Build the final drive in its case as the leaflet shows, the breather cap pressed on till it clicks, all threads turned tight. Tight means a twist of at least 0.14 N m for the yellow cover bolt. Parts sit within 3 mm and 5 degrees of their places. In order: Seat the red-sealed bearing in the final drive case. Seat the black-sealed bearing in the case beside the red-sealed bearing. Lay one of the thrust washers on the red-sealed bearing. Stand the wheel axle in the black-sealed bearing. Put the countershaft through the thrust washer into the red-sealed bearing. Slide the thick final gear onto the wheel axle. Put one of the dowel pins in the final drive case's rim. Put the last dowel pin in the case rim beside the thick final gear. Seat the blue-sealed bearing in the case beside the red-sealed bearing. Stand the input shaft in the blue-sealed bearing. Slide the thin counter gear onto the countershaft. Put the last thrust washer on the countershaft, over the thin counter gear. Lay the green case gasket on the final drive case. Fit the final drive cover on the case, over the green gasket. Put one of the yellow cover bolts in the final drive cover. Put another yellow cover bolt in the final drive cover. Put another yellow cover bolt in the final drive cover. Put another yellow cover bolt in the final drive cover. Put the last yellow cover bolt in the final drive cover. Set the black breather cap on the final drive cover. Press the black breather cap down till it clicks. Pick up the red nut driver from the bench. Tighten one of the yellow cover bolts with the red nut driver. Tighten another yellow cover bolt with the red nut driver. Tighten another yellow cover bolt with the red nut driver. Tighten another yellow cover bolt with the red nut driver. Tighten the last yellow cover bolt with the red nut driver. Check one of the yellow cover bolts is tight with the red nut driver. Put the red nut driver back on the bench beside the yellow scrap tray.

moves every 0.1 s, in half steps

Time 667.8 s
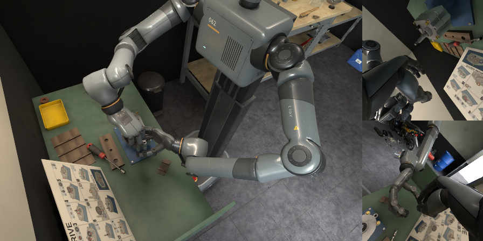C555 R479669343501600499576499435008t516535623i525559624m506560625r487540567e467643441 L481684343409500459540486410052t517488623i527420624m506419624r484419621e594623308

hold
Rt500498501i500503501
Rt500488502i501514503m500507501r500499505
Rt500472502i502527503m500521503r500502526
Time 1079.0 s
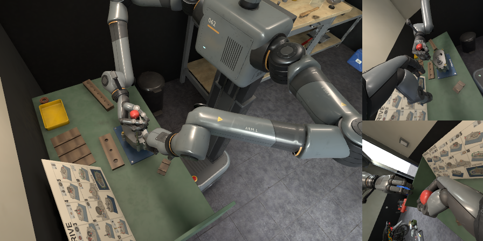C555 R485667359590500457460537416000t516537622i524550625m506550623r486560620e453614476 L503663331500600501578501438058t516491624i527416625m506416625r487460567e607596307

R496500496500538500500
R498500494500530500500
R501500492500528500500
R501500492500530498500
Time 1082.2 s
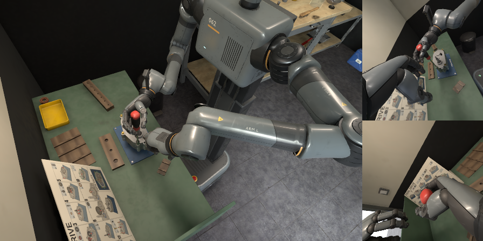C555 R480667353534500406413538468025t517526623i525567625m506567625r486568621e517676488 L503663331500600501579501438058t516491624i527416625m506416625r487460567e607596307

R514500507500434500500
R514498507502436500500
R507498511502444500500
R503500510502454500500
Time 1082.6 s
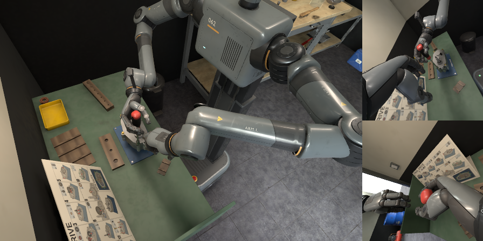C555 R484667356571499430435538434025t517526623i525567625m506567625r486568621e475650495 L503663331500600501579501438058t516491624i527416625m506416625r487460567e607596307

R499500510500458502500
R501498510500458502500
R499498512502454502500e437384427
R499500512502450500500e458412421
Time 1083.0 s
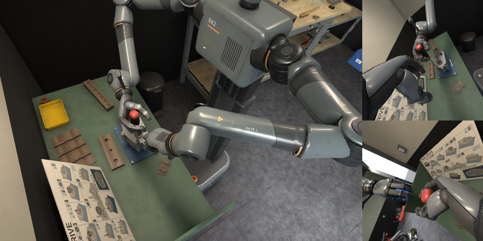C555 R485667359590500456459537417025t517526623i525567625m506567625r486568621e456622482 L503663331500600500578501438058t516491624i527416625m506416625r487460567e607596307

R503500512502446500500
R503500514500442502500
R505502514502442502500
R503500512502448500500
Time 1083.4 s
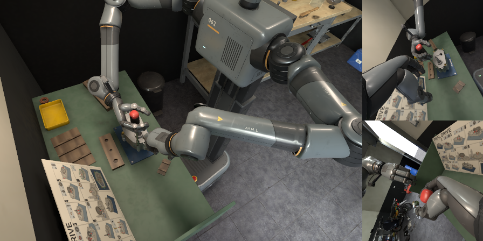C555 R486667363600500494495537407025t517526623i525567625m506567625r486568621e452613465 L503663331500600501578501438058t516491624i527416625m506416625r487460567e607596307

R501500510500460500500
R502500506500478500500
hold
hold
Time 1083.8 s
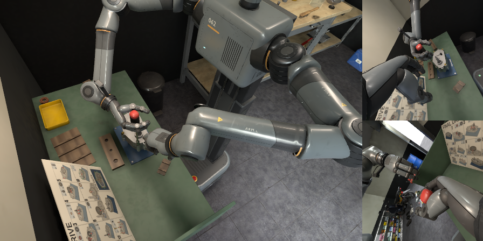C555 R486667364600500508508538408025t517526623i525567625m506567625r486568621e452612457 L503663331500600501578501438058t516491624i527416625m506416625r487460567e607596307

hold
hold
R502500500500494502500i500499500m500498500r500498500
R502500502500488502500t500503500i500495500m500495500r500495500
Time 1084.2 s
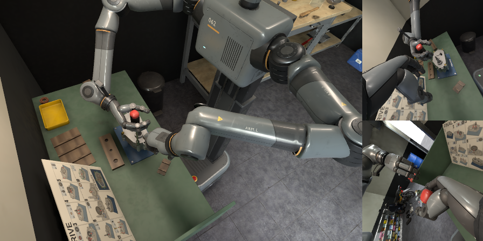C555 R486667365599501511510538408024t517526623i525567625m506567625r486567621e452612456 L503663331500600501578501438058t516491624i527416625m506416625r487460567e607596307

R500500502500484500500
R500500504500484500500t500504500i500495500m500495500r500495500
R500500502500488500500t500503500i500495500m500495500r500495500
R500500502t500503500i500495500m500495500r500495500
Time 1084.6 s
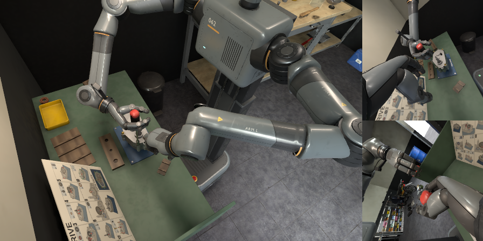C555 R486667365598500521519538409013t517530623i525560625m506560625r486561621e453613451 L503663331500600501578501438058t516491624i527416625m506416625r487460567e607596307

R502500502500498500500t499503500i500495500m500495500r500495500
R500500502500502500500t499499500i500495500m500495500r500500499
R500500496500514500500i500495500m500495500r500501500
R501500492500532500500i499494500m500495500
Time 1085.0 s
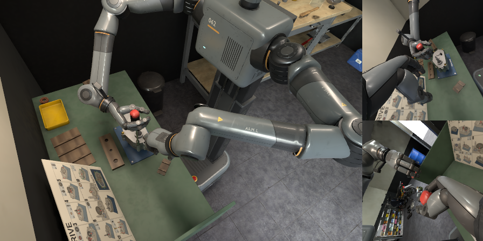C555 R486667364599500514513537408008t516530623i524555625m506554625r486560621e453613453 L503663330500600501579501438058t516491624i527416625m506416625r487460567e607596307

R501500490500550500500t501505499i500498499m500499499
R499498488500562500500t501511498i500496498m500499499r500499500
R497498484498574500500t501515496i500495497m500498498r500498499
R495498482498580498500t501512497e525552616
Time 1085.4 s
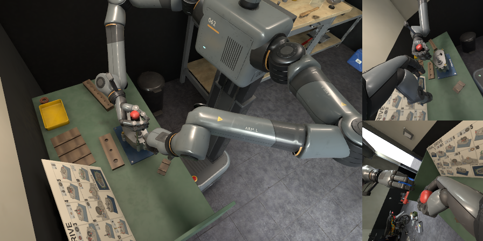C555 R485667359594500466468536412000t517540621i524551623m506552623r486559621e453615472 L503663331500600501578501438058t516491624i527416625m506416625r487460567e607596307

R497500490502566498500r500498499
R498504494504548500500i500496499m500499500r500499500
R499502492502538500500i500495498
R499502492500536500500t501506498m500498500
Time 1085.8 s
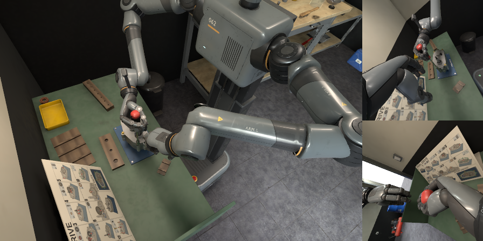C555 R485667356577501436440537429000t517540621i524551624m506551623r486558620e462633490 L503663331500600501578501438058t516491624i527416625m506416625r487460567e607596307

R494500494500540500500
R490500495500552498500e659666522
R486500495498562498500e689656492
R483500493498568500500t501507498i500495498e710630460
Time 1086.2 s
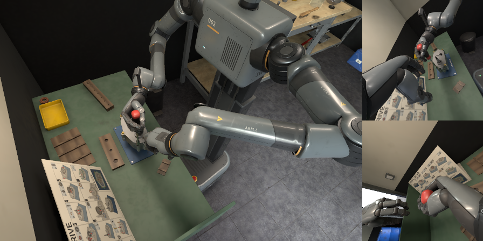C555 R482667354547501412418537457000t517540621i524551623m506550623r486558621e493665495 L503663331500600501578501438058t516491624i527416625m506416625r487460567e607596307

R483500493498568498500e722596430
R484500495500564498500e701556421
R486500497500554498500e662522424
R490500499498538500500t501506498i500496499e619504437
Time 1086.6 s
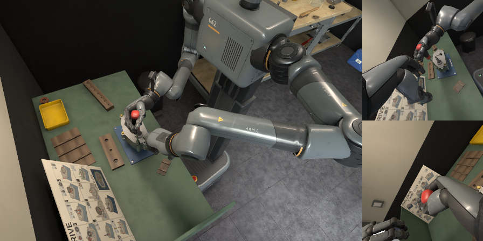C555 R477667353507501400408538494000t517541622i524551623m506550623r486558621e533679481 L503663330500600501578501438058t516491624i527416625m506416625r487460567e607596307

R496500500498520500500t501499500i500503501m500505501r500503500
R500500500500500498500t500490501i501512501m500513501r499506500
R504500500500480498500t500486502i501512500m500517501
R508500503498464500500t500487502i501513501r499508500
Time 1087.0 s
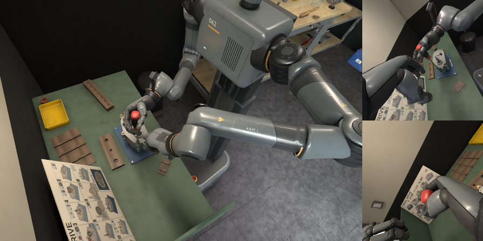C555 R478667353512501401408538489015t517531623i525561624m506564624r486563621e534679480 L503663331500600501578501438058t516491624i527416625m506416625r487460567e607596307

R510500503498448500500i501508500
R514500505500436500500t500497500m500502500
R514500507502432500500r500501500e283396564
R513500509502432500500e293358535
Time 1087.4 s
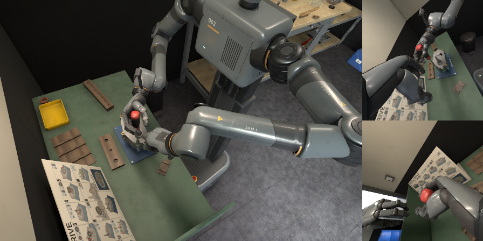C555 R483667354556500417423537448025t517526623i525567624m506568625r486568621e494667494 L503663331500600500578501438058t516491624i527416625m506416625r487460567e607596307

R509500509502442500500e319340504
R503500510502454500500
R501500510502460500500
R499498510500462502500
